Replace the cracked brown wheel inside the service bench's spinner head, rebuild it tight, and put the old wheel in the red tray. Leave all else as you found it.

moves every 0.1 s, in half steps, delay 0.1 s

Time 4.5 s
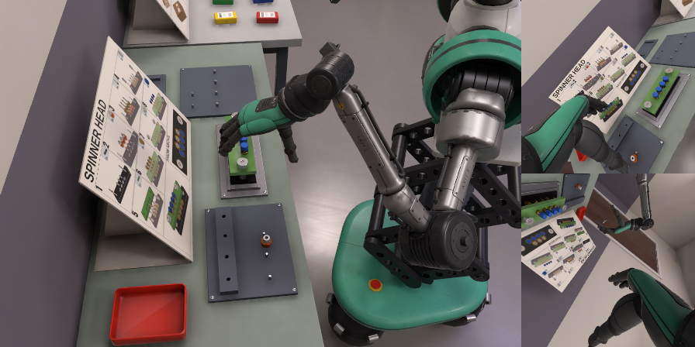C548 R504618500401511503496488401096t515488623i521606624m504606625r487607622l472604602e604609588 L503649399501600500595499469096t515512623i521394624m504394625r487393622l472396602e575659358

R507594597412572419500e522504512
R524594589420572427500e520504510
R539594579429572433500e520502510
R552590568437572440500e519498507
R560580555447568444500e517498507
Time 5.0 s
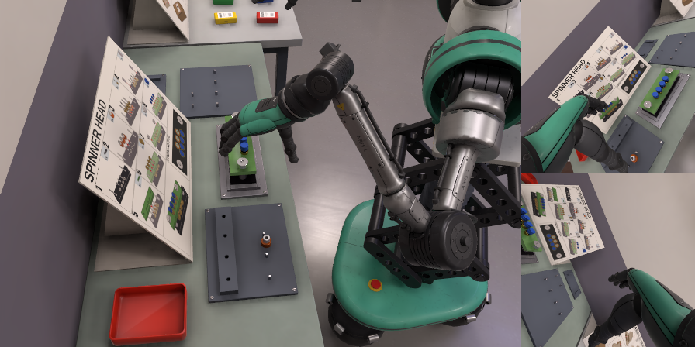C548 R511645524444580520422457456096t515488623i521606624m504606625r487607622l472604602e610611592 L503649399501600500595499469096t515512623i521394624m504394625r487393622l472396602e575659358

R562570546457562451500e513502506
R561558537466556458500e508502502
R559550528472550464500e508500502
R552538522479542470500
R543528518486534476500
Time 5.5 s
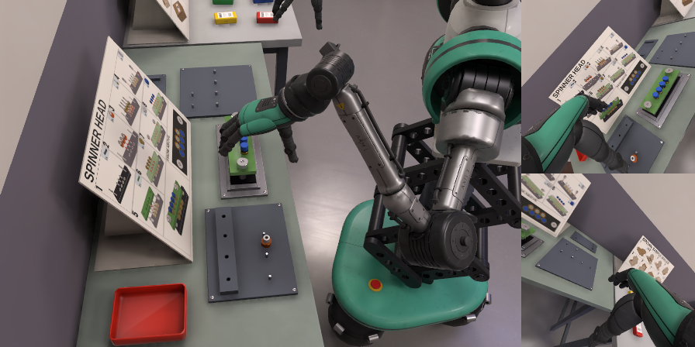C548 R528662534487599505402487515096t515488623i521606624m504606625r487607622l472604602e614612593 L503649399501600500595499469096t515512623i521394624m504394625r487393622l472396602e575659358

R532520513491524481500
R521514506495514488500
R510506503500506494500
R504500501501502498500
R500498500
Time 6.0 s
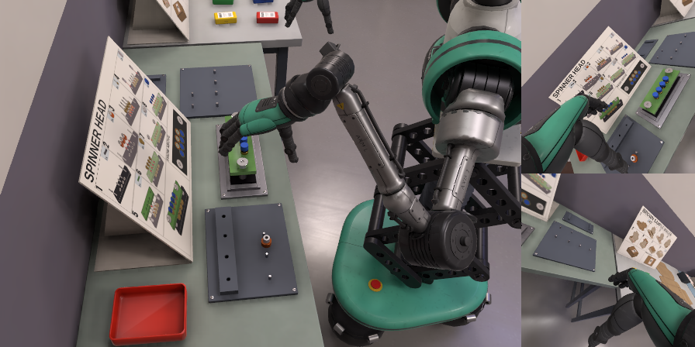C548 R535667536500600500405500531096t515488623i521606624m504606625r487607622l472604602e615612594 L503648399501600500595499469096t515512623i521394624m504394625r487393622l472396602e575659358

hold
hold
B501501504
B505503515
B511506530
B517510546
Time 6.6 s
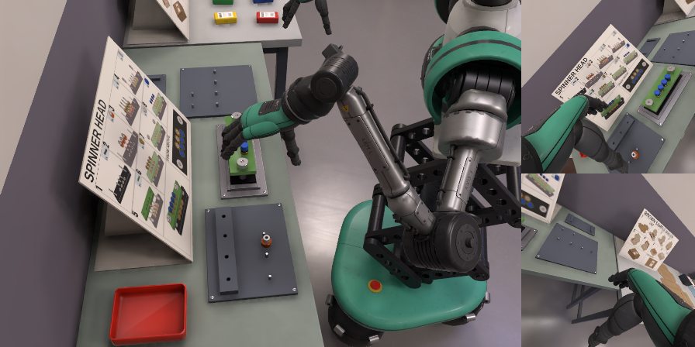C548 R532666533499600500404500528096t515488623i521606624m504606625r487607622l472604602e612612593 L504648395501600500596499471096t515512623i521394624m504394625r487393622l472396602e576659357

B521513558
B524515567
B525516571
B525516571
B524515567
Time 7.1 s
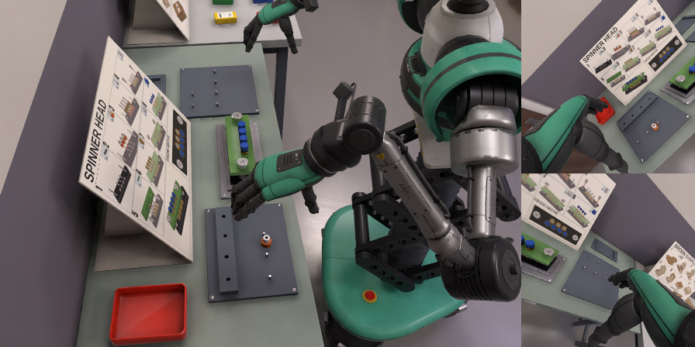C548 R506667505500600500400500506096t515488623i521606624m504606625r487607622l472604602e574612583 L510649364501600500600499494096t515512623i521394624m504394625r487393622l472396602e588659344

L502498501 B521513558
B516510546
B511507531
B506503515
hold
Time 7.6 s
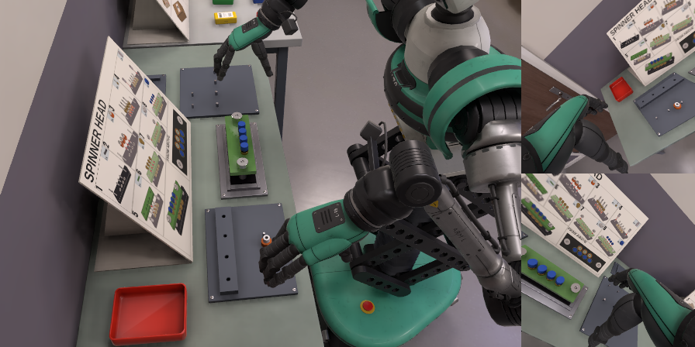C548 R492667480500600500401500489096t515488623i521606624m504606625r487607622l472604602e542612566 L520649341501600501599499511096t515512623i521394624m504394625r487393622l472396602e602659335

hold
hold
hold
hold
Rm500499500
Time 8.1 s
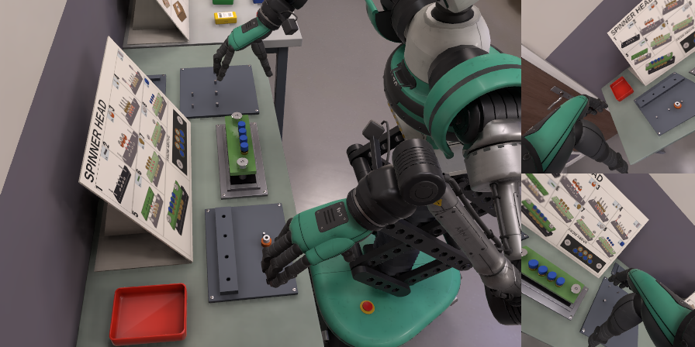C548 R492666480500600500401500489096t515488623i521606624m504606625r487607622l472604602e541612566 L520648342501600500599499511096t515512623i521394624m504394625r487393622l472396602e602659335

Ri498500500m500488501r500493501l500499501
Ri496500500m500457488r500467498l502482507
Ri495500500m501442464r502439474l505451500
Rm502457455r502446453l507438474
Ri498500500m502481466r504471452l505458454
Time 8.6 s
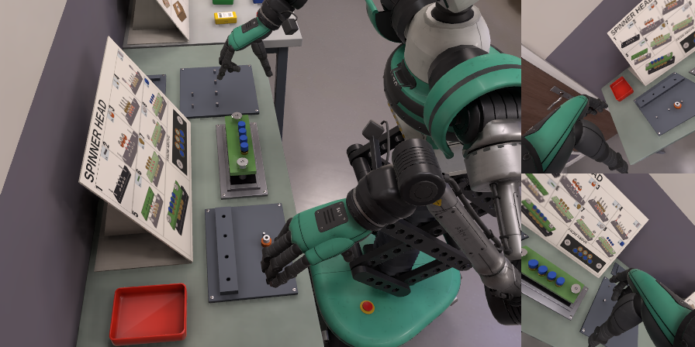C548 R492666480500600500401500489076t515488623i517605624m505553601r487555608l474567608e541612566 L520648342501600500599499511096t515512623i521394624m504394625r487393622l472396602e602659335

Rm501496486l503486462
Rm501498493r500499492l501500481
Rm500500495r500500495
Rl500500496
Rm500500499l500500498 Li498500500m500512501r500507501l500501501
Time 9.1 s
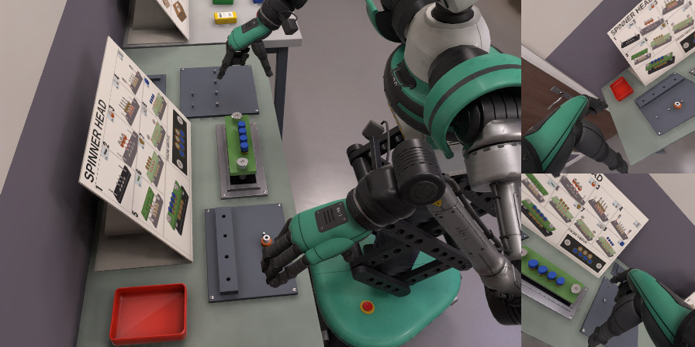C548 R492666480500600500401500489072t515488623i515606624m506543575r490540569l479539562e541612566 L520648342501600500599499511096t515512623i521394624m504394625r487393622l472396602e602659335

Li496500500m500543488r500533498l502518507
Li495500500m502558464r502561474l505549500
Lm502543455r502554453l507562474
Li498500500m502519466r504529452l505542454
Ll503514461
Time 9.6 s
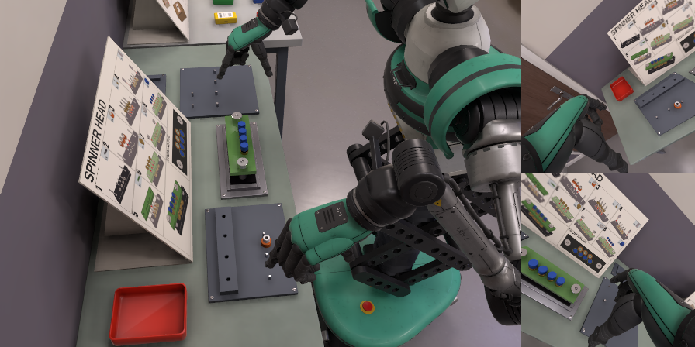C548 R492666480500600500401500489072t515488623i515606624m506544574r490540566l479539560e541612566 L520648342501600500599499511073t515512623i516395624m505452592r489454596l475447601e602659335

Lm500502493r500501492l501500483
Lm500500496r500500495l501500494
R499502496500502500500t500505501i500496501 L499500504500506500500t500495501i500505501l500500496
R497506489500506500500t500510502i500490502 L496504514500518500500t500490502i500510502l500500497
R494514476500516500500t500511501i500489501 L490510530500538500500t500488501i500512501
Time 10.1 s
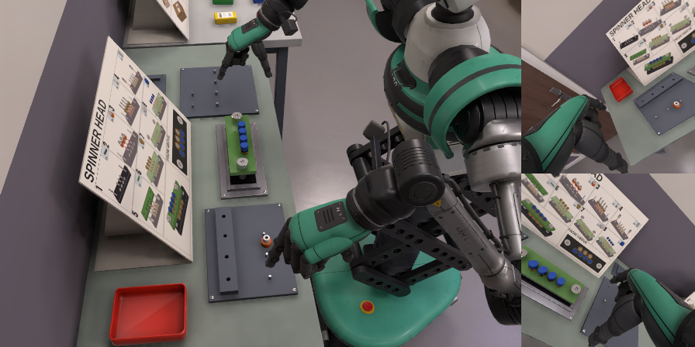C548 R492667480500600500401500489070t515489623i515604624m506544574r490540566l479539560e541612565 L520648342501600500600499509070t515511623i515396624m506456575r490460567l479461561e602659335

R489524458500526500500t500513500i500487500 L483516549500566500500t500487500i500513500
R483532446500534500500t500510500i500489500 L479520565500586500500t500490500i500511500
R483536442500536500500t500511500i500488500 L474522574502598501500t500489500i500512500
R486534451500530500500t500512500i500488500 L476522574501598502500t500488500i500512500
R493526471500518500500t500511500i500488500e474498452 L478518569501590502500t500489500i500512500
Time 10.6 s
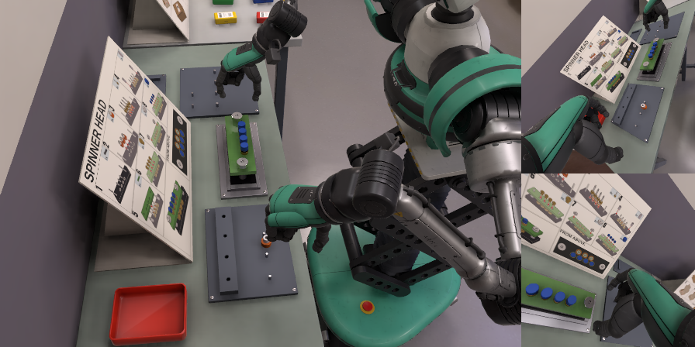C548 R489674468500600500401500516039t515509625i515583625m506544574r490540566l479539560e529610550 L515654358502600500582498443039t515491625i515418626m506456575r490460566l479461560e599656333

R498518491t500510500i500490500 L481518563501582502500t500490500i500506500e449470497
R500510500t500509500i500495500 L481518565502584501500t500492500i500505500e417512515
R500504500t500500499i500497500 L476520574502592501500t500494499i500510498m500500499r500500499e390530533
R500502500500500500500t502522494i503475493m500500498r500501498l500500498 L473522578502600501500t500501500i499503500r500499500e389508535
Rt500501500i500498500m499500500r500501500l501500500 L474522580500602500500t500494499i500506499e398482535
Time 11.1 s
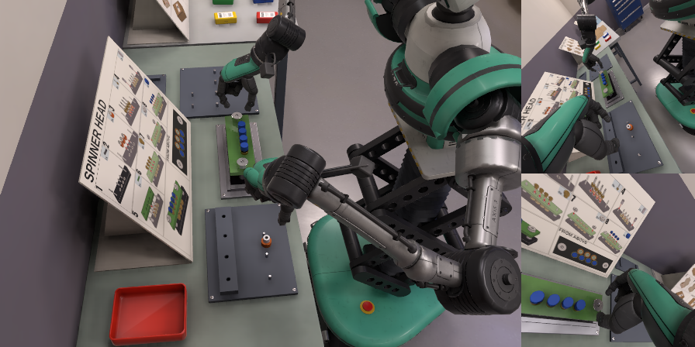C548 R488678465500600500402500521021t515521624i516570625m506543574r490540566l479539560e525610543 L510659375501600500515500401018t515477624i516432625m506456574r490460566l479461560e581653335

R500500500t501521495i502483494m500500498r500500498l500500499 L476524581499602502500t502472491i503524491m500500498r500500498l500500498e401466538
Rt499492502i498513503m500500501r500500501l500500501 L476522581499604502500t500499500i500498500m500500501r500501500l501500500e403458546
L477524577500602500500m500500501l500500501e409450552
Rr500500501 L477522577500598500500r500500501l500500501e417432556
L477522577500596500500e425412563
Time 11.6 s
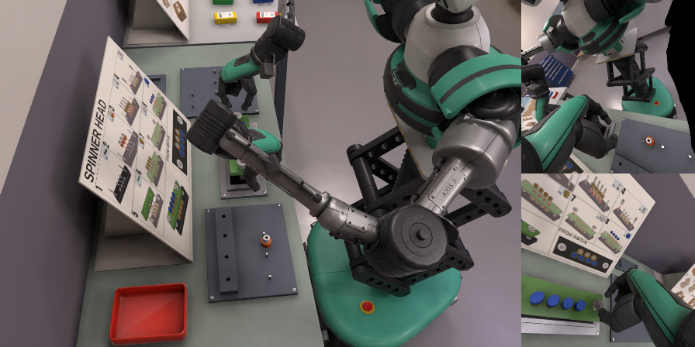C548 R488678465500600500402500521015t515526624i516568625m506543574r490540566l478539559e525610543 L503665396501600500429501429014t515473624i516432625m506456574r490460566l479461560e555644346

L477524577499598502500e430398575
L477524577499602502500e433398594
L477526579498604501500e441412611
L477524577498602501500e456432612
L478522573500596500500e467452607
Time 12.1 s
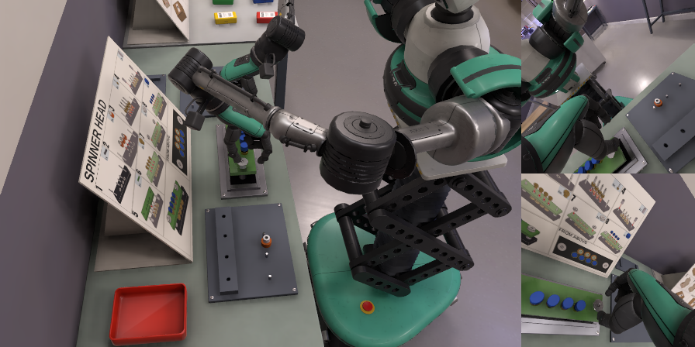C548 R488678465500600500402500521018t515524624i515570626m506544574r490540566l478539560e525610543 L497672416500600499401500513019t515477624i515430625m506456574r490460566l478461560e537620369

L484524560500580500500e479470586
L490526539500552500500e489492551
L495522519501524502500e495502519
L498512506502508501500
hold
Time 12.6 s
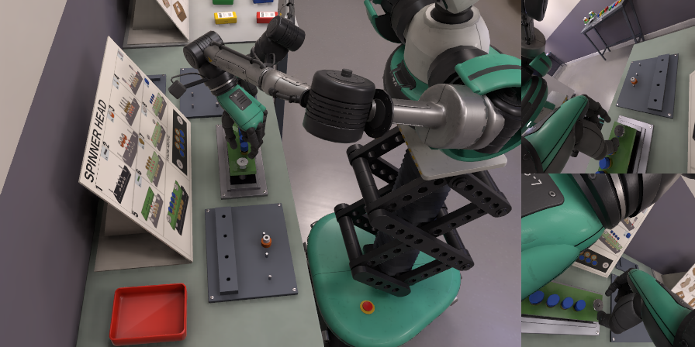C548 R488678465500600500402500521018t515524624i515570626m506544574r490540566l478539560e525611543 L493678427500600500419500559019t515477624i515430625m506456574r490460566l478461560e531614387

hold
hold
hold
hold
hold
R502508501t500502500i500497499 L499508498t500499500
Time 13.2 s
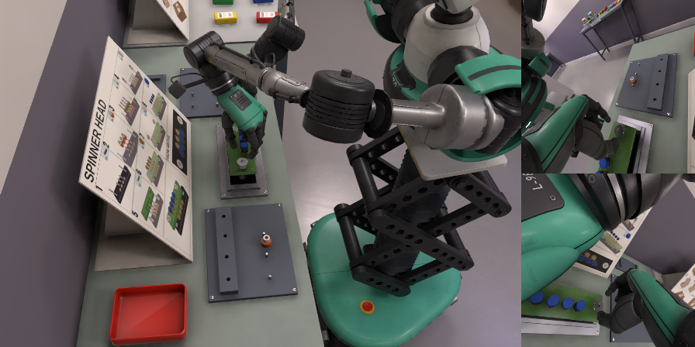C548 R488678465500600500402500521018t515524624i515570626m506544574r490540566l478539560e525610543 L493678427500600500420500559019t515477624i515430625m506456574r490460566l478461560e531614387

R502518501t501512498i501487497m500500498r500500498l501500499 L499518496t501487497i501510498m500500499r500500499l501500499
R501526498t500504499i500495499m500500499r500500499l501500500 L499526496t500498500i500501500m500500501r500499500l501500500
R501526498t501513497i502487497m500500498r500500498l500500498 L499528498t501491498i501508498m500500499
R500524500t499494502i499507502m500500501r500500501l500500501 L501524498t502479493i503521493m500500497r500499498l500500498
R502518501l500500501 L501518498t499504501i499497501m500500501r500501500l500500501
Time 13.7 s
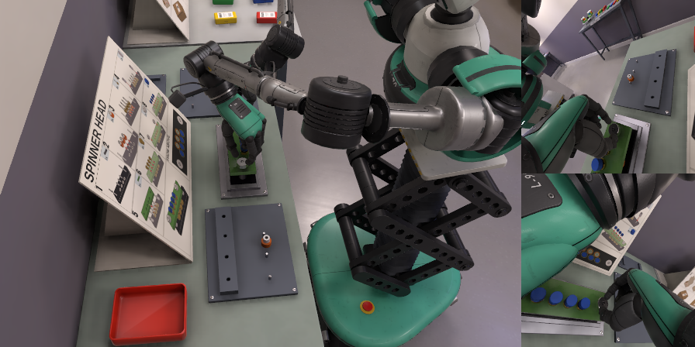C548 R488683465500600500402500521003t516534622i516559623m506543572r490540565l479539558e524613542 L493684426500600500420500559007t516468623i516437624m506457574r490459566l479461559e530617387

R504516501t499490502i498510502m500500502 L500512500499500502500t499511503m500500502r500501501l500500501
Rt499488502 Lt499513503i498490503m500500502
Rt499485503i500501500 Li498488503
Rt499483504 Lt500502500i497487503
Rt499490504i500497500 L500512500500498500500t500493500i498490503
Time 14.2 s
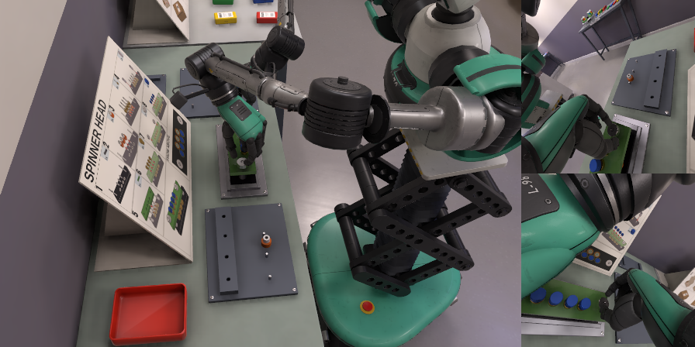C548 R488683465499600500402500521007t516534622i515569626m506543574r490540566l479539560e523613542 L493684426500600499420500559014t515476625i516439623m506457574r490460566l479461560e530617387

R504516501502494499500t499496503i500494500 L500512500500494500500t500491499i499492502
R504516501502488499500t500498502 L500512500502488499500t500492500i499493502
R501516502500486500500t499498502i500494500 L499512502502486499500t500494500e501504498
R499516502500486500500t499498502i500499500 L498512501500486500500t500499500i499494502e502500499
R499518504501484498500t500497501i501495499 L499512502500484500500t501493498i500500501m500500499r500499499l500500499
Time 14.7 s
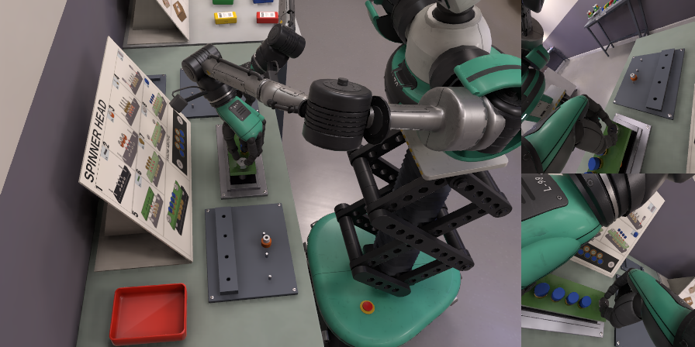C548 R488683465499600499401499514002t516536623i515564626m506543574r490540566l479539560e524613544 L493684426500600500415500553005t515468625i516439623m506457574r490460566l479461560e530618387

R499518504502476499500t500501499i501492497m500500498r500500498l500500498 L500512500502474501500m500500497r500500498l500500498
R499518504502442499500t500502499i502490497m500500497r500500497e523510547 L498512499502440501500t501492498i500501501r500500497l500500497
R499518502501408498500t499503500i501491498m500500497l500500497e540514569 L498512501502406501500i499502500m500500497r500500497e505516464
R501518504501398498500t500505499i501491498m500500497r500500497e544518570 L498514501502388499500t501494498i500503499m500500497l500499498e514512446
R501518504500404500500t500506499i501490498m500500497r500501498l501501498e534518551 L496514501504382499500t501493498i500504499r500499498l500499498e523510428
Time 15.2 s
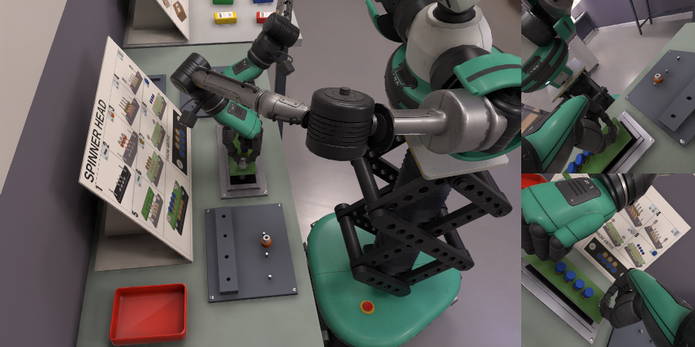C548 R488683465500600500407500464000t516536623i516560625m506544571r490540563l478539557e529614553 L494684426499600499400499503001t516465624i516441624m506457571r490460563l479461557e531619383

R499518502501414498500t500507498i502489497m500500497r500501498l501501498 L496514501504382501500t500491497i500505499m500500498r500499498e532504418
R499518502501424498500 L496514499502382501500e545498410
R499518504501428498500t501510497i502488496m500500498r500501498l500500498 L496514499502382501500t501489496i501507498m500499498r500499498l501500498e555490409
R499518504501428498500t501511496i502487495m500500498r500501498 L494514498502380501500e563486413
R499518504501424498500t501512496i503486495m500500498l500501498 L494514498504382501500t501487495i501509497m500500498r499499498l500499498e567488421
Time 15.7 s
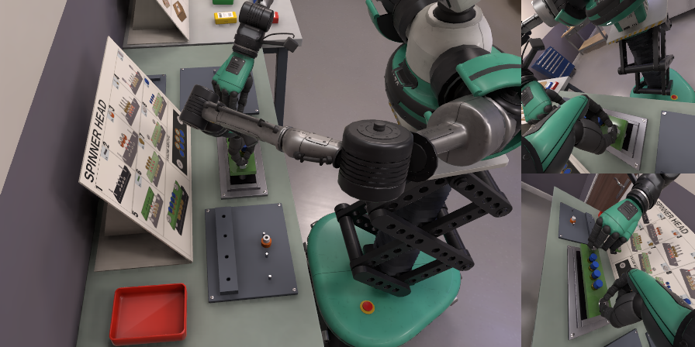C548 R488683465499600500454500411000t516536623i516559625m507544568r490542560l479540554e535617561 L494684426500600499448499415001t515465624i516441624m506456568r490459560l479460554e541618363

R499518504501418498500t501513495i503485494m500501498r500500498 L495514497504386501500t501485495i501510497m500500498r499499498e566488433
R497518503501408498500t501514495i503484494m500501498 L495514497502394501500
R497518503501400496500t501515494i502483493r499501498l500500499 L497514497502402501500t502484494i502512495m500500498r500500498l500500499
R497518503501390496500t501517494i503482493m500500498 L495514497502412501500t502483494i502513495e536450491
R498518501501386498500i503481492 L495514497502422501500e522438512
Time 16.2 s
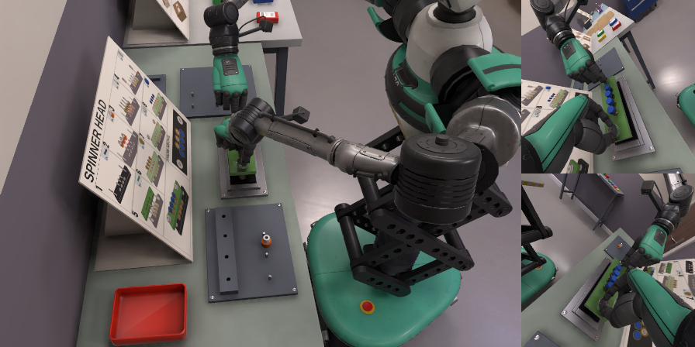C548 R488683465499600500532500405001t516536623i516559625m507545565r490542557l478541552e528625555 L494684426500600500540500408001t515464623i517441624m506456565r490458557l478459552e556611348

R498518501502390499500 L495514497502430501500t502482494i502514495m500499498r500499499l500499499e513440520
R498518501502396499500 L497514497502438499500e506460518
R496518501502396499500t501518493m500500499r500501499l500501499 L496514499501438498500e496492507
R496518501502392499500 L497514497501432498500t503487495i500510496e486526498
R496518499502388499500 L497514497500420500500t502493498i499504499m500501501r500500501l501501501e475548493
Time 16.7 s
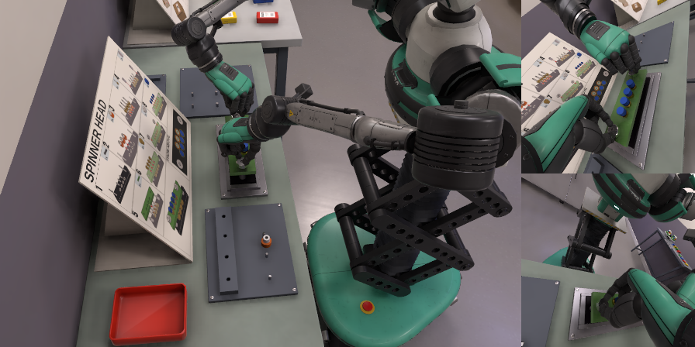C548 R489683465499600499596501472001t516535624i516558625m507545563r490543557l478542551e517629533 L494684426500600500585500447000t513463623i517441624m506455563r490457556l478458551e560600351

R496518499502384499500e489482416 L495514497502406501500t502497499i499500500m500501503r500501502l501501502e459536514
R496518499502382499500e496464429 L495514497502394501500m500501504r500501503l501501503e444508547
R496518499502382499500e502460447 L496514499502386501500e432492575
R499516498501406498500e502474468 L496512501500408500500t502495499i500503499m500500503r500501502e444490572
R499516498501452498500 L496512501498452499500t503494499i500504499e469496539
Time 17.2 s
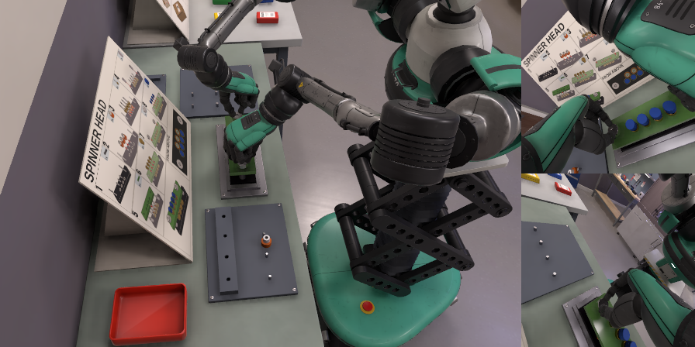C548 R488683466499600500574501568002t517535624i516558625m507545563r490543556l478542551e515622514 L494684426500600501595500532000t513463623i516440624m507456566r490458560l479459554e550604358

L496512499498484499500t504493498i501505498m500500501
Lt504492497i501506498m500500499r500500499
Lt504491497i501507498r500499499l500500499
Lt504490497i501509498r500499498
R499518498501498498500 Lt504489497i501509497m500500499
Lt504487496i502510496m500499498l500500499
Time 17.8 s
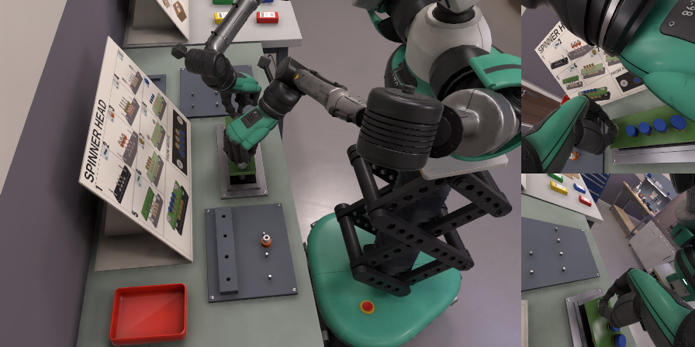C548 R488683466499600500565501576002t517535624i516558625m507545563r490543556l478542551e516620513 L493684426499600500590501543000t512463623i516440624m507456567r490458559l478459554e546603363

Lr500500499
R499516498499504498500t500516494i503484494m500500501r500499500 L498512499501504498500t504490497i502508497m499500500
R499516498499508498500t499506498i501495498m500498503r500499502l501498503 L500512500501508498500t503499499i500502499m500500502r500500502l501501502
R499514498501536498500t499494500i500506500m500500506r500499505l501498506 L502512501501536498500t502509501i499494501m500503505r500501507l501502503
R499512498501578498500t499490501i499511501m500499506r500498508l501498507e498518514 L500510500499578498500t502512502i499491502m500502505l501501506e545510442
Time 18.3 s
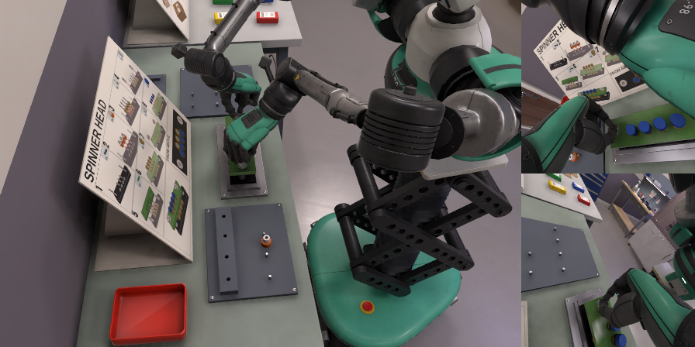C548 R488683466499600500567501574001t517535624i516558625m507544564r490543557l478541552e516620513 L494684426500600500591500541000t513463623i516440624m506456566r490458558l478460553e546603362

R499510498499608498500t499488501i499512501m500500505e499518535 L500506500499604498500t502514502i499491502m500501504e558516429
R498508499498618499500t499486502i498510501r500498503l500499503e503512559 L502506499498608499500t501515503m500500502r500500502
R498506501498622499500t500485502i499502500m499500502r500500502e508508577 L500500500500598500500i500499500m500500502r500501501e547532448
R499498502499622498500t500496501i500499500m499500502 L498496499500586500500t500501500m500500502
R499494502499622498500t500502500m500500502r500500501e527498602 L500496500502578501500t499497500
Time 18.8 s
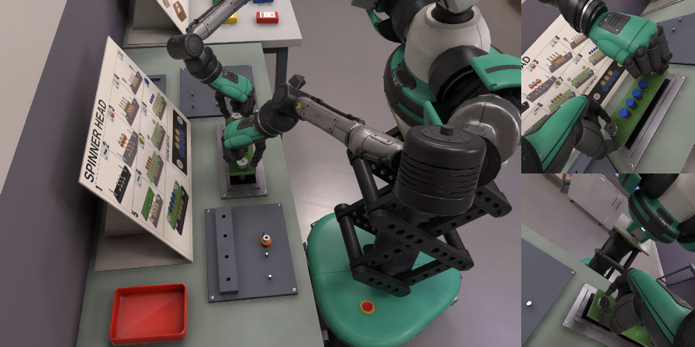C548 R488684465499600501600501495020t515522624i515571625m507543571r490540565l478539559e516623524 L494685426501600499592499462019t516478625i515430626m507458572r490459566l479461559e558608348

R501496502498622499500m500500502 L500496500502574501500m500499501
R502496501498620499500t500503500m500500502e545484603 L498496499502574501500m500499501
R502498501498616501500i500499500e552472593 L498498499500576500500
R500498500498612501500 L498500499500582500500
R500498500496606501500e551458557 L500500500500592500500
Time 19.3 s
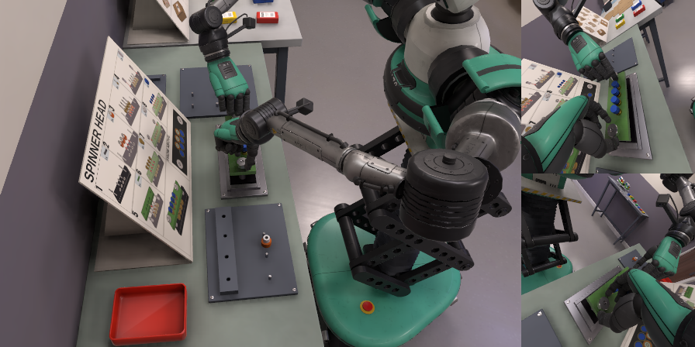C548 R488684465500600502543502410017t515524624i515570625m506543574r490540566l478539559e525619549 L494684426500600499547499412017t515475625i515431626m507457574r490460566l479461559e559616345

R502500499496596501500 L500500500501602498500
R502498499498586501500e534452521 L500500500501608498500
R501498498498578499500 L499502502498610499500
R500500500498570499500e516444488 L499502502498610499500e434514578
R502500501500564500500e508462486 L500502500498608499500
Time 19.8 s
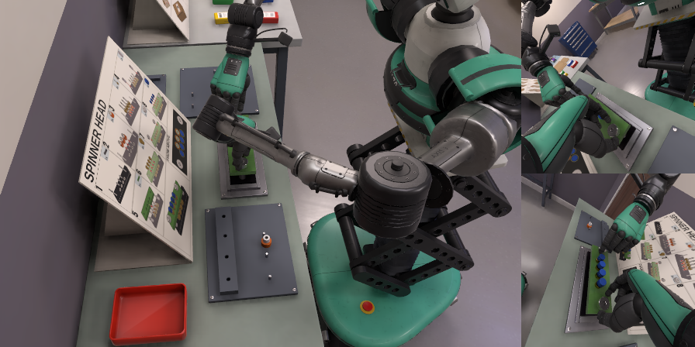C548 R488684465500600501468501405017t515525625i515569625m506543574r490540566l478539559e535607557 L494684426500600500469500405017t515475625i515431626m507457574r490460566l479461559e545625355

R502502499500566500500e498494493 L500502500496608499500e445496591
R501502498499572502500e486524498 L500504500496612501500e453490591
R498502499499586502500e473538491 L498504501496616501500
R498502501499600502500 L498504499496620501500
R500504500500612500500 L501504498496620501500e482480561
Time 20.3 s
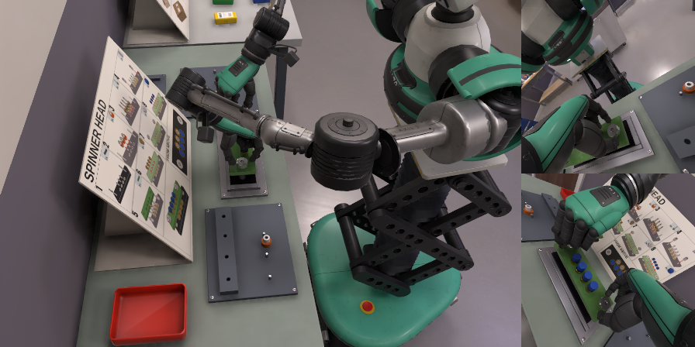C548 R488684465500600500418500442017t515525625i515569625m506543574r490540566l478539559e533607555 L493684426500600501403500475017t515475625i515431626m507457574r490460566l479461559e532625377

R501502498502612501500 L501504498495616503500
R501500498502576501500 L499502498495578503500e498476524
R502500499502532501500 L499500498496532501500
L498498499
hold
